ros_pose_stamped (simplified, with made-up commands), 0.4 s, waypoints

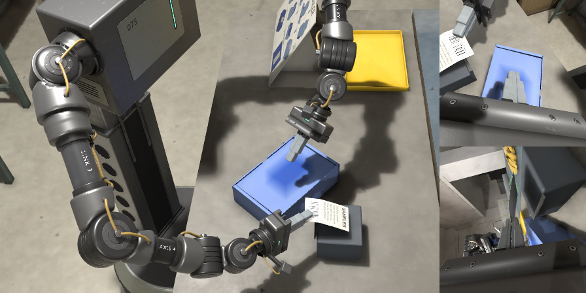R 598 -91 132, 37 92 -14, -5 -13 -99, 0. L 490 33 168, -18 -69 -70, -97 25 0, 0. Base. Camera 933 -772 1259, -43 51 -75, 83 55 -11
right_pose: {position: {x: 0.5979, y: -0.0913, z: 0.1323}, orientation: {x: -0.742, y: 0.144, z: -0.124, w: 0.643}}
right_gripper: {position: 0.0002}
left_pose: {position: {x: 0.4900, y: 0.0328, z: 0.1681}, orientation: {x: 0.567, y: -0.728, z: 0.235, w: 0.304}}
left_gripper: {position: 0.0000}
base: {forward: 0.0000, left: 0.0000, turn_left: 0.000}

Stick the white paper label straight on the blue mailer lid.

right_pose: {position: {x: 0.4841, y: -0.0155, z: 0.1366}, orientation: {x: -0.691, y: 0.302, z: -0.266, w: 0.600}}
right_gripper: {position: 0.0000}
